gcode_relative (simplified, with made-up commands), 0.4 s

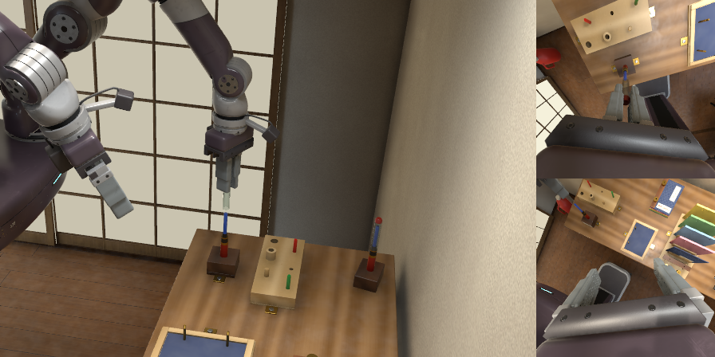R 339 -128 349, 34 27 -90, 61 -79 -1, 94. L 456 184 212, 0 0 -100, -44 -90 0, 14. Base. Camera 697 -997 898, -12 87 -49, 98 17 7

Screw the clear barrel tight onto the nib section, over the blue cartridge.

T1 G91 G1 X0.6 Y0.0 Z-0.2
T2 G91 G1 X0.3 Y-0.1 Z-2.9 A0.0 B0.0 C0.0 S10.0
